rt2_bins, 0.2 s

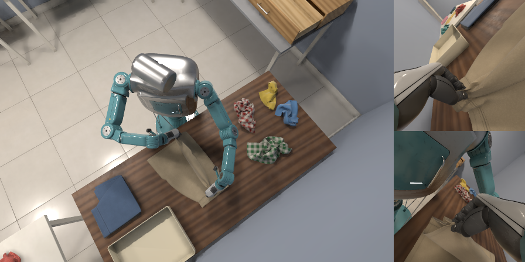R 336 88 192, -8 11 -99, -57 81 14, 0, tips 14 34 125, 21 48 125, 5 50 126. L 643 343 81, 5 5 -100, -77 63 -1, 0, tips 16 -37 125, 22 -49 125, 8 -51 124. Base. Camera 679 256 1487, -29 -3 -96, -11 99 0

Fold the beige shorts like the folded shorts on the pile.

0 136 119 122 131 130 128 255 128 128 128 128 128 128 128 128 128 129 127 128 131 128 128 255 128 128 128 128 128 128 128 128 128 128 128 128
